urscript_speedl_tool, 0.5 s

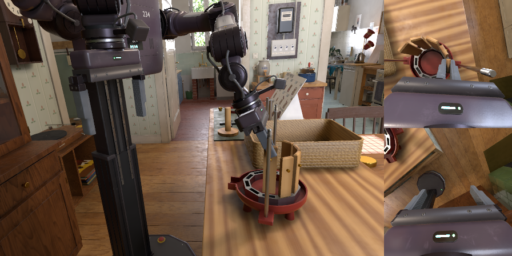R -145 110 423, 0 100 0, -54 0 -84, 110. L 184 251 546, 42 89 -17, -37 0 -93, 9. Base. Camera 447, -2 31 95, 100 6 0

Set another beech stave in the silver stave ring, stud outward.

speedl(in_tool([0.000, 0.001, 0.000, 0.00, 0.00, 0.00]), a=5) # right
rq_move(0) # right
speedl(in_tool([-0.011, 0.001, 0.020, 0.00, 0.00, 0.00]), a=5) # left
rq_move(255) # left
set_base([0.000, 0.000, 0.000])
